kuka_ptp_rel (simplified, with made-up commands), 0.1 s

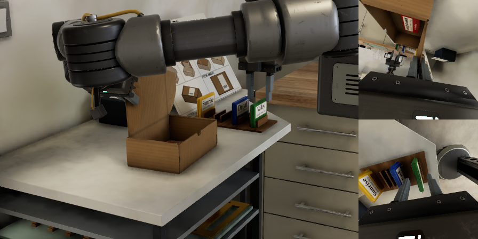R joints 110 41 -123 118 -66 5 73, 465 -296 998, 0 0 -100, -100 0 0, 44. L joints 83 39 -87 87 -43 29 62, 600 112 1065, 3 -82 -57, 100 7 -4, 7. Torso joints 802. Camera -226 1183 1403, 52 -81 -28, -84 -54 -3

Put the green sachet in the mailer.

R: PTP_REL {A1 -1.09, A2 -0.16, A3 -0.12, A4 -0.54, A5 0.44, A6 -0.83, A7 -0.35}
L: PTP_REL {A1 -0.01, A2 -0.02, A3 -0.02, A4 -0.08, A5 0.00, A6 0.05, A7 -0.04}
L: GRIP(0.0)
